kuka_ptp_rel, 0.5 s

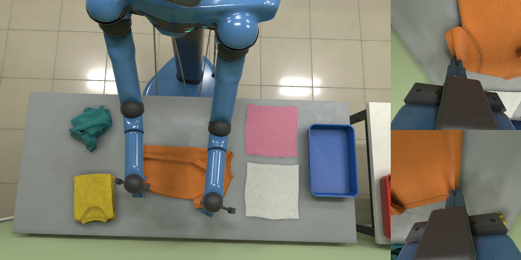R joints -17 41 64 -1 -98 -83, 658 -44 25, 10 2 -100, 98 17 10, 4. L joints 5 38 73 -1 -103 -111, 672 275 53, 14 3 -99, -96 26 -13, 4. Torso joints 574. Base. Camera 577 180 1452, -17 -3 -99, -21 98 1

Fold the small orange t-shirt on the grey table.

R: PTP_REL {A1 -0.61, A2 -7.47, A3 14.76, A4 -1.21, A5 0.26, A6 0.19}
R: GRIP(2.0)
L: PTP_REL {A1 -0.60, A2 -9.53, A3 22.11, A4 -0.55, A5 -4.85, A6 11.67}
L: GRIP(2.1)
